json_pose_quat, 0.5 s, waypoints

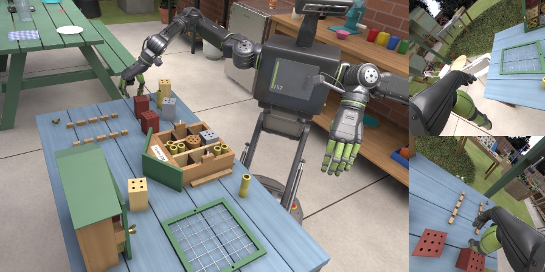R 306 -593 153, 1 0 -100, 68 -74 1, 31, tips 15 24 124, 23 69 125, 6 70 125, -10 40 67, -22 39 60. L 498 162 268, 0 0 -100, -100 0 0, 96, tips 15 12 123, 21 -106 124, 4 -106 125, -13 -107 122, -28 -104 102. Base. Camera 1216 47 771, -76 -26 -60, -38 92 8
{"right": {"position": [0.306, -0.593, 0.153], "rotation": [0.001, 0.932, 0.362, 0.005], "gripper": 0.031, "thumb": [0.015, 0.024, 0.124], "index": [0.023, 0.069, 0.125], "middle": [0.006, 0.070, 0.125], "ring": [-0.010, 0.040, 0.067], "little": [-0.022, 0.039, 0.060]}, "left": {"position": [0.498, 0.162, 0.268], "rotation": [0.000, 0.707, -0.707, 0.000], "gripper": 0.096, "thumb": [0.015, 0.012, 0.123], "index": [0.021, -0.106, 0.124], "middle": [0.004, -0.106, 0.125], "ring": [-0.013, -0.107, 0.122], "little": [-0.028, -0.104, 0.102]}, "base": [0.000, 0.000, 0.000]}

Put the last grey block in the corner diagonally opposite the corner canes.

{"right": {"position": [0.308, -0.592, 0.153], "rotation": [0.001, 0.932, 0.362, 0.004], "little": [-0.021, 0.039, 0.059]}, "left": {"position": [0.500, 0.163, 0.267], "rotation": [0.001, 0.707, -0.707, 0.000]}, "base": [0.086, 0.112, -0.262]}
